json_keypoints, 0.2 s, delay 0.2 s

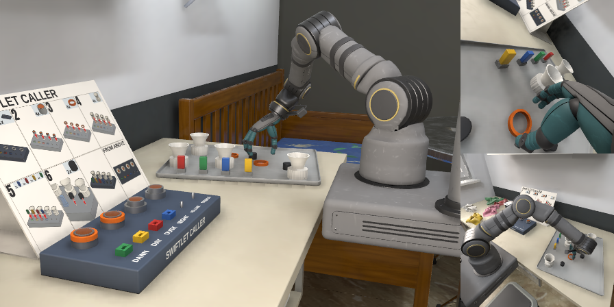R 423 -329 44, 0 0 -100, 87 50 0, 56, tips 13 5 104, 20 73 106, 5 74 105. Base. Camera 73 1064 395, 30 -92 -24, -95 -31 1
{"arm": {"points": [422.9, -329.1, 163.8, 390.3, -347.9, 43.8, 456.1, -310.2, 43.9], "thumb": [12.6, 5.0, 104.3], "index": [20.2, 73.4, 105.8], "middle": [5.3, 73.7, 105.4]}, "base": [0.0, 0.0, 0.000]}

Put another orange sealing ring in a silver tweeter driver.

{"arm": {"points": [423.0, -328.6, 158.5, 390.1, -347.8, 38.4, 456.4, -309.8, 38.6], "thumb": [12.7, 4.8, 104.2], "index": [20.2, 73.5, 105.8], "middle": [5.3, 73.9, 105.4]}, "base": [0.0, 0.2, 0.000]}
